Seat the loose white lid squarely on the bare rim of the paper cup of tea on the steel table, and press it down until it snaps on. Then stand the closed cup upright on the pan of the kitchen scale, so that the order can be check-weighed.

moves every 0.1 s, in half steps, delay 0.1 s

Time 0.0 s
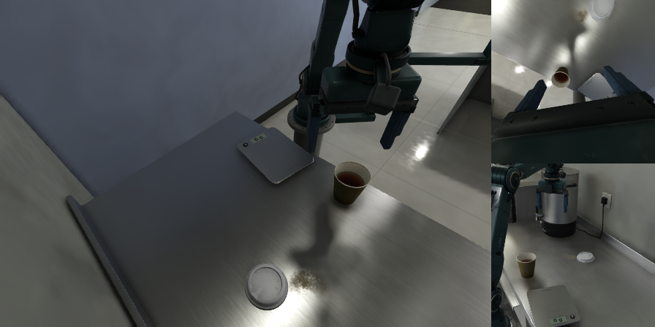C546 R536573326500600500400500501110

hold
R493508494498502499500
R482522483496506501500
R464542470491510502500
R451560458489512501500
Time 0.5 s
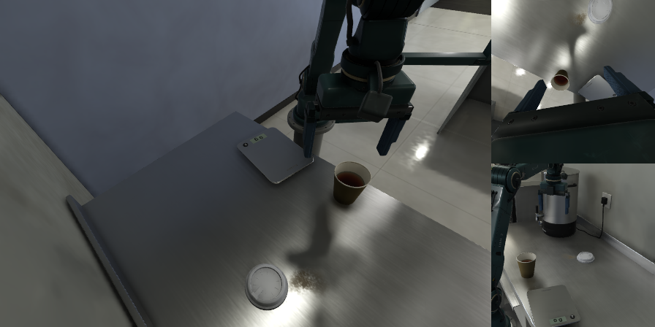C546 R533577322499600497400500505110

R443572450489514501500
R439578447491516502500
R441578449491516502500
R441580449491514502500
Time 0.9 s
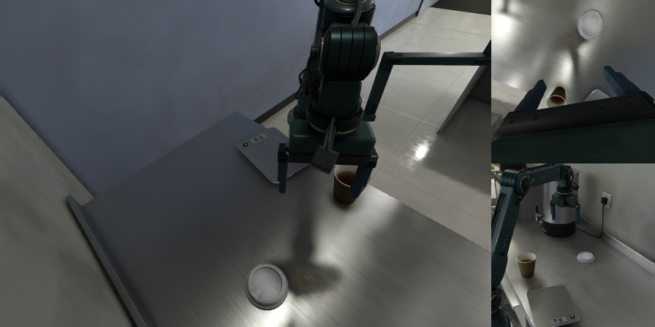C546 R521592312498600491401499515110

R442582452491514502500
R446582453491514502500
R448584455493512502500
R449588456494512500500
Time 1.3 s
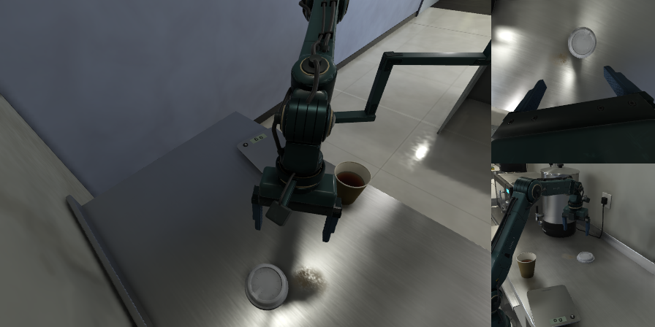C546 R509609303496599486403499525110

R454590461496510501500
R459590467496510501500
R470580474
R479562484498506499500
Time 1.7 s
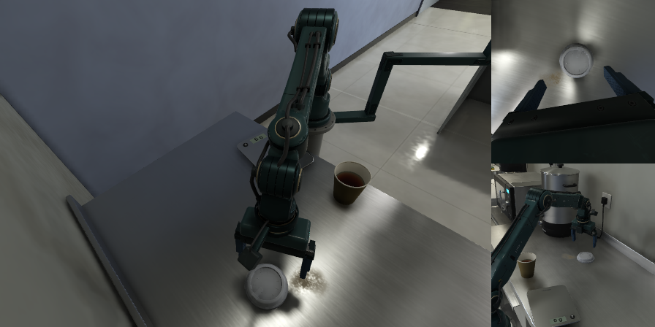C546 R501627296495599484405500531110

R490536491
hold
R501502498
hold
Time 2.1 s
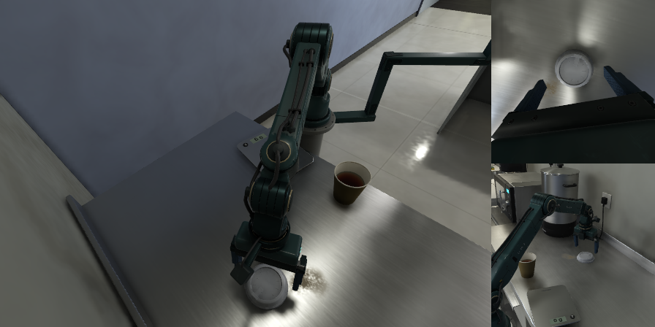C546 R500632294495598483405500532110

hold
R500518500500500500482
R498538499
R498552501
R499550502
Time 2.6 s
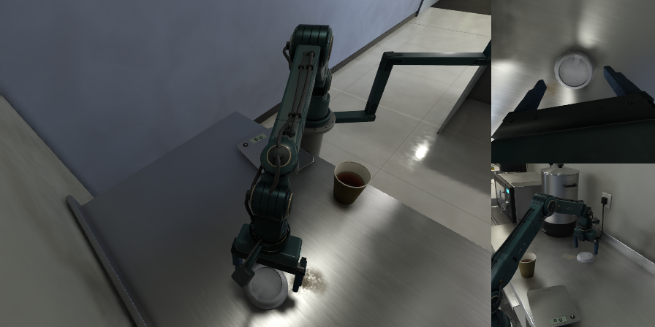C546 R500637294494598483405500532110

R500540500
R500528500
R500516500
hold
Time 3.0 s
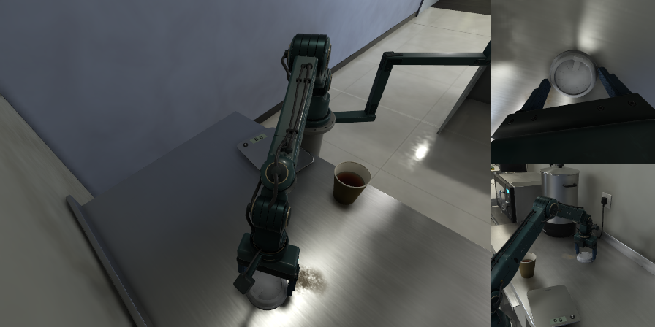C546 R500644295495598483405500532092

hold
hold
R500500500500500500497
hold
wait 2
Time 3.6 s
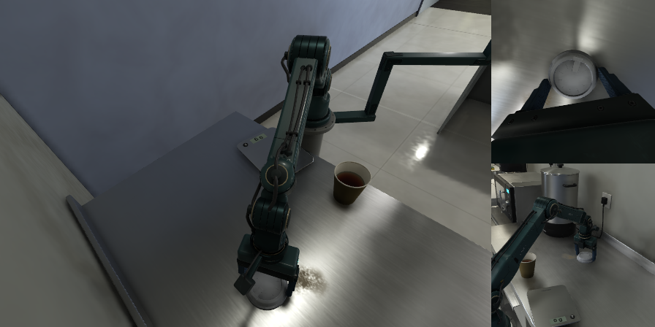C546 R500644294495598483405500532089

R500500500500500500497
hold
R500500500500500500497
hold
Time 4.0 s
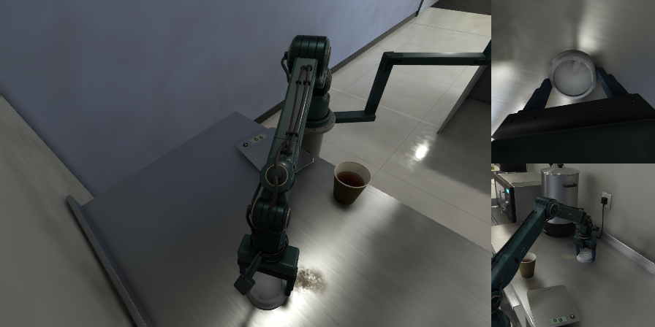C546 R500644294495598483405500532084

R505490505500500500497
R514474516
R530452528500498500500
R543434542500494500500
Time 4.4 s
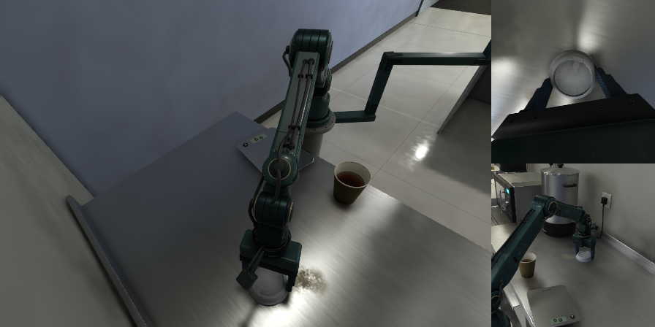C546 R502640297495598483405500532082

R554424553500492500500
R559424561500492500500
R564430564502492501500
R567436567502490501500
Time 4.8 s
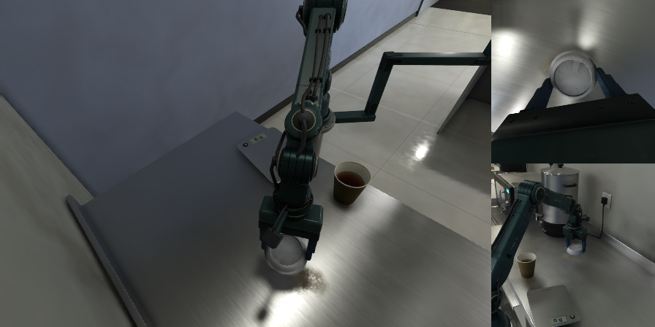C546 R514624309495598483404500527082

R571444570500488500500
R574452573501488498500
R575462575502486499500
R579468578502484501500
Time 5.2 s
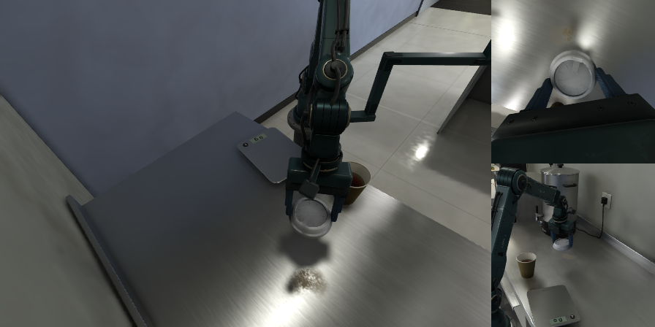C546 R529614324497598483402500518081

R580476581500482500500
R582484581501482498500
R582492581501480498500
R581498579500478500500
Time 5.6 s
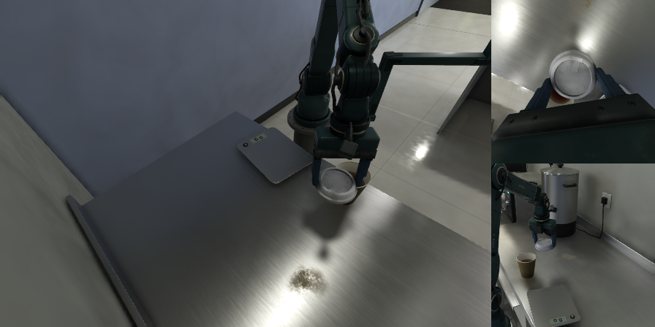C546 R546611340499598482400500505081

R569502570502480501500
R552504553502484501500
R533502531501490498500
R515502514501494498500
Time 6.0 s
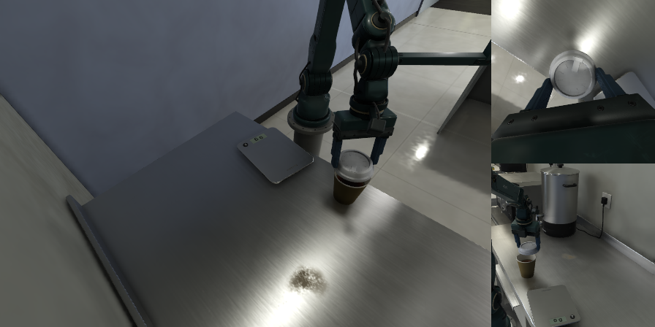C546 R557611352501598482400500494081

R503500503
hold
hold
hold
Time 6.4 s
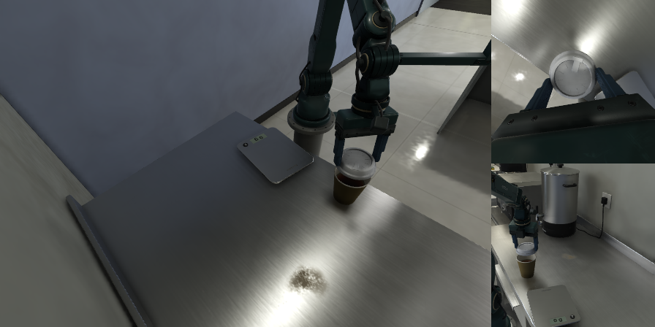C546 R557611352501598483400500493082

R502514501
R504530501
R505540503500498500500
R503540503
R502532501
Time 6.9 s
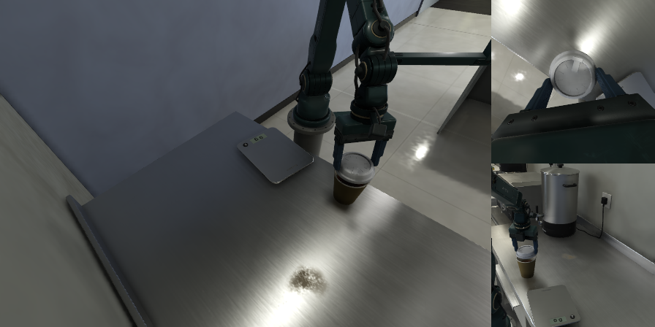C546 R558617353502598483400500492082

R500526500
R500520500
R499518502
R500516500
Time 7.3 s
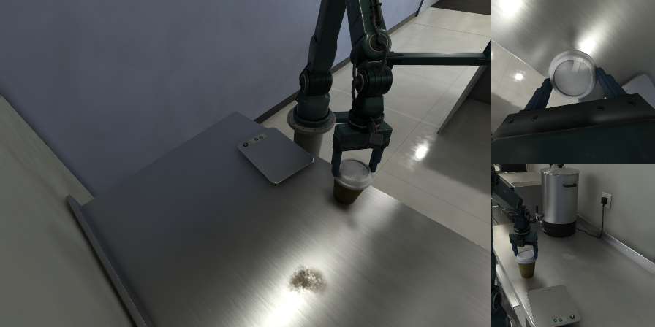C546 R558621353502598482400500492083

hold
hold
R500498500500500500497
R500486500
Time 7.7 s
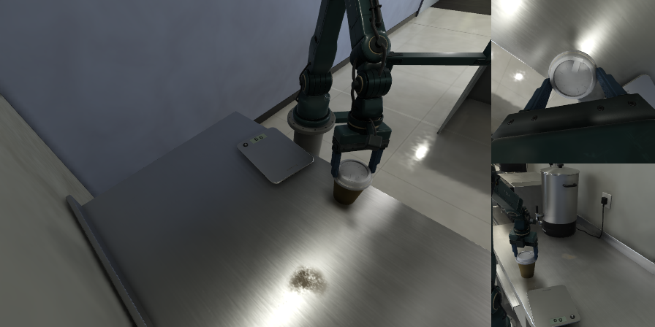C546 R558622353502598483400500492084

R501470498
R501462498
R500464500
R500470500
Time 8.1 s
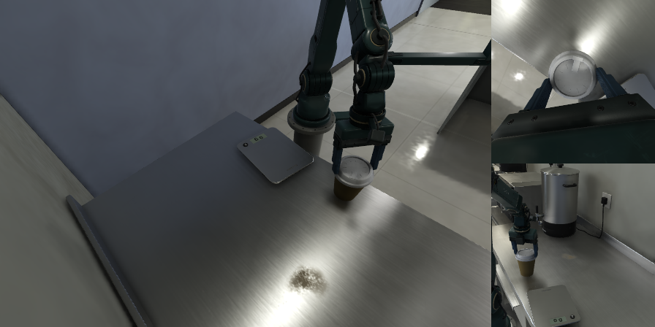C546 R558617353502598483400500492084

R500482500
R500492500
hold
hold
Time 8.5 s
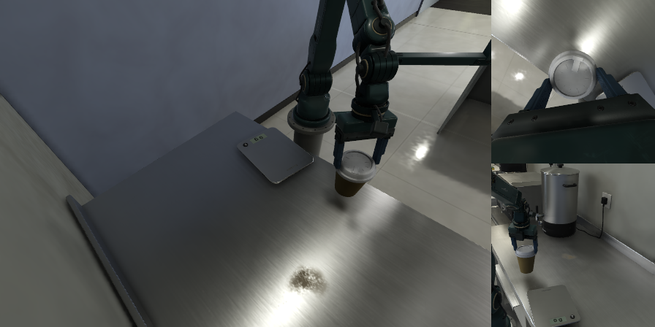C546 R558614353502598483400500492084

hold
hold
R492494508500504500500
R480488520500506500500
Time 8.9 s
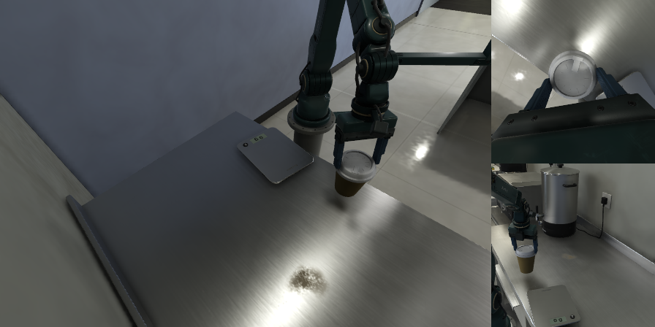C546 R558614353502598483400500492084

R465484532498510499500
R453482544498514499500
R443480553498520501500
R436482562499524502500
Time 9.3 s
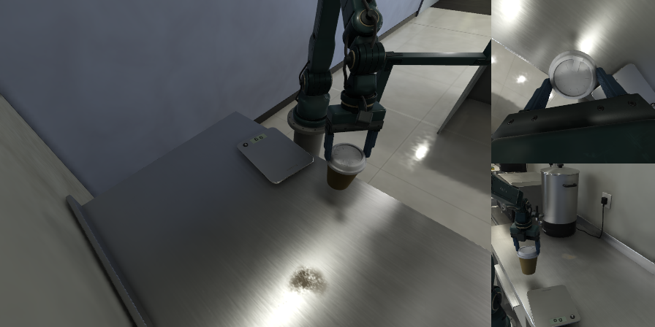C546 R550611360501598481400501500084

R431488565499528502500
R429494566500532500500
R429498566498534499500
R429500566498536501500
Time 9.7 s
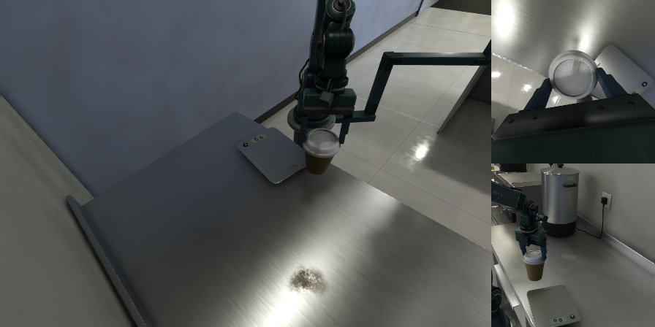C546 R537609373496598481402500520084

R429502566498538501500
R431504565499538502500
R439506559499536502500
R448510548499532502500
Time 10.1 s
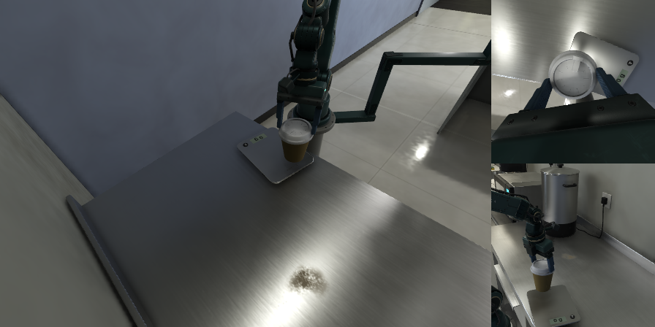C546 R522610386491598481411500545084

R462514534499524502500
R474520522499516502500
R486522513499508502500
R492524506498504501500
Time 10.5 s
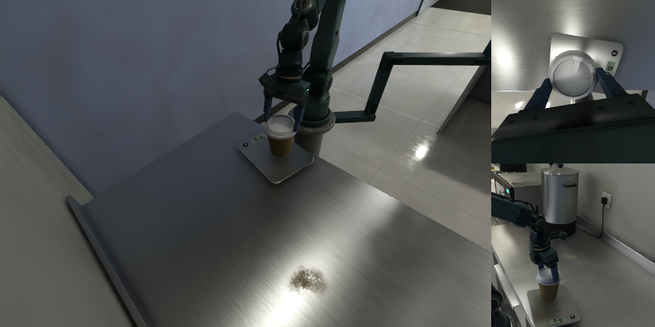C546 R515613393487598482419500558084

R497522503
R500518500
hold
hold
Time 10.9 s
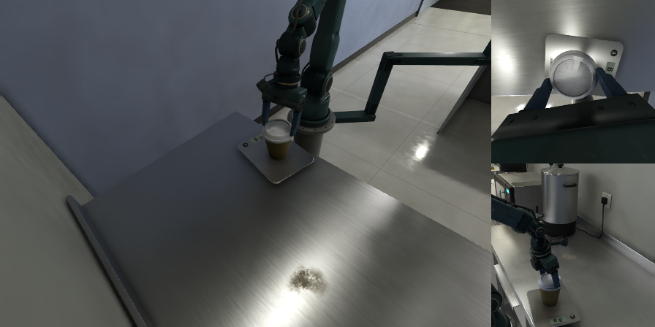C546 R515617393486597481419500559084

R500504500500500500526
hold
hold
hold
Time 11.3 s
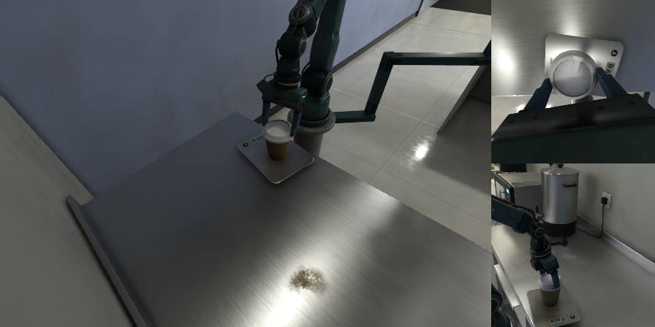C546 R515617393486597481419500559084

hold
hold
R500498500
R500480500
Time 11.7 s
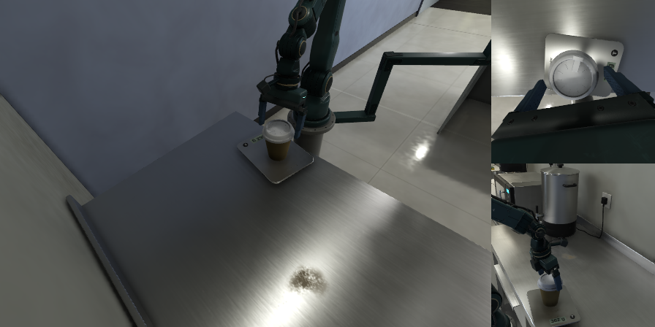C546 R515617393486597481419500559110

R500458500
R500432500
R500416500
R500424500
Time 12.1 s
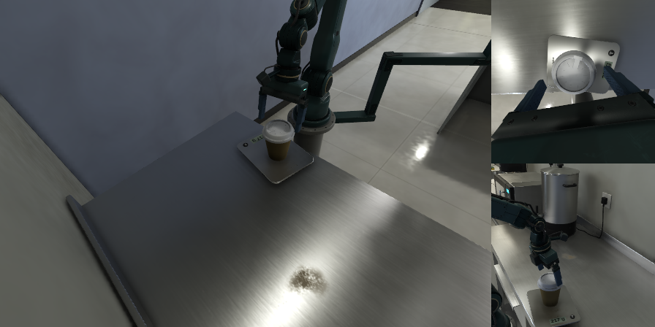C546 R515607393486597481419500559110

R500444500
R500470500
hold
hold
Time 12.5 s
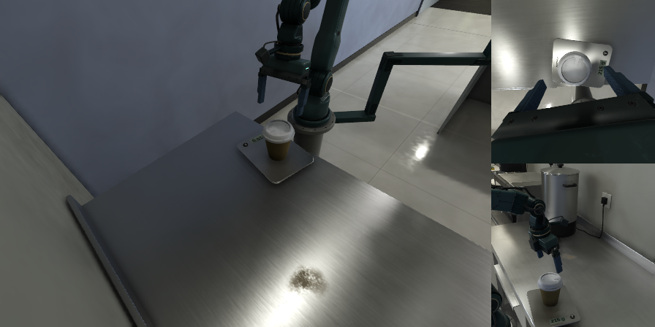C546 R515597393486597481419500559110

hold
hold
hold
hold
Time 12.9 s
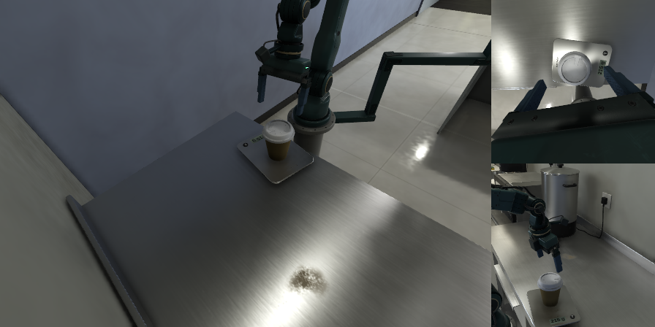C546 R515597393486597481419500559110

hold
hold
hold
hold
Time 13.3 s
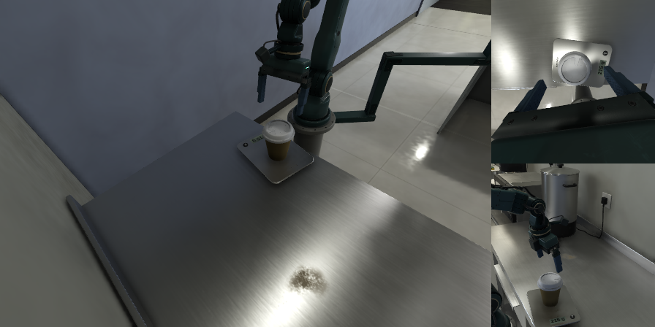C546 R515598393486597481419500559110

done
